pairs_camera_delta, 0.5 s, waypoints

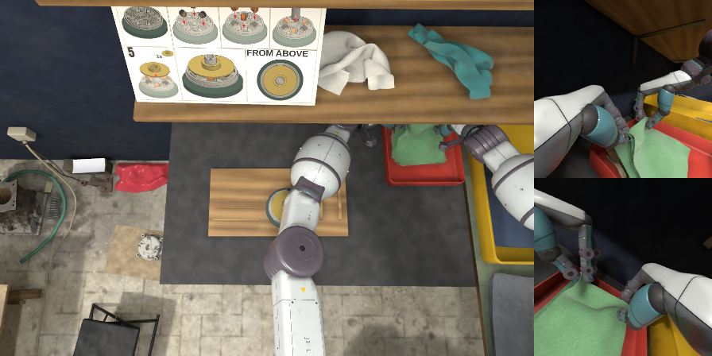R 552 -169 1233, -1 16 99, 0 -99 16, 0, tips 23 51 152, 30 71 154, 6 69 154. L 441 -181 1219, 73 27 63, -47 87 16, 0, tips 18 -47 154, 27 -63 155, 6 -65 155. Base. Camera 1209, 0 -26 -97

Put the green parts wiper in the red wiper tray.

R: position x=+3 y=-5 z=+6 rotation rx=+0.5 ry=+0.0 rz=+0.0 thumb thumb_x=+1 thumb_y=+15 thumb_z=-6 index index_x=-1 index_y=-12 index_z=-5 middle middle_x=+0 middle_y=-5 middle_z=-2 | L: position x=-3 y=-6 z=+8 rotation rx=-1.9 ry=-0.9 rz=-1.0 thumb thumb_x=+6 thumb_y=-27 thumb_z=-10 index index_x=+1 index_y=+17 index_z=-6 middle middle_x=+1 middle_y=+7 middle_z=-4 | base forward=+0 left=+0 turn_left=+0.0
